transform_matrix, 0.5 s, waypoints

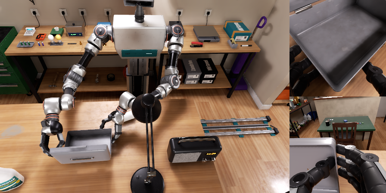R 877 -429 1310, 94 14 -31, 14 -99 -1, 0, tips 0 -12 145, 23 4 147, 0 4 146, -23 5 145. L 705 -211 1167, 55 -53 -64, -69 -72 1, 87, tips 0 52 146, 23 -69 146, 0 -53 147, -23 -40 147. Base. Camera 1278 -64 2125, -66 7 -74, 7 100 3
right matrix: 0.310 0.143 0.940 0.877 0.038 -0.990 0.138 -0.429 0.950 -0.007 -0.312 1.310; gripper: 0.000; thumb: 0.000 -0.012 0.145; index: 0.023 0.004 0.147; middle: 0.000 0.004 0.146; ring: -0.023 0.005 0.145
left matrix: 0.466 -0.694 0.548 0.705 -0.444 -0.720 -0.534 -0.211 0.765 0.005 -0.644 1.167; gripper: 0.087; thumb: 0.000 0.052 0.146; index: 0.023 -0.069 0.146; middle: 0.000 -0.053 0.147; ring: -0.023 -0.040 0.147
base: 0.000 0.000 0.000

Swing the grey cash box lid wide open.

right matrix: 0.310 0.141 0.940 0.886 0.038 -0.990 0.136 -0.431 0.950 -0.006 -0.312 1.305; thumb: 0.000 -0.004 0.142; index: 0.023 -0.001 0.145; middle: 0.000 0.000 0.145; ring: -0.023 0.004 0.145
left matrix: 0.464 -0.697 0.547 0.705 -0.447 -0.717 -0.534 -0.213 0.765 0.003 -0.644 1.167; gripper: 0.084; thumb: 0.000 0.050 0.146; index: 0.023 -0.062 0.147; middle: 0.000 -0.052 0.147; ring: -0.023 -0.039 0.147
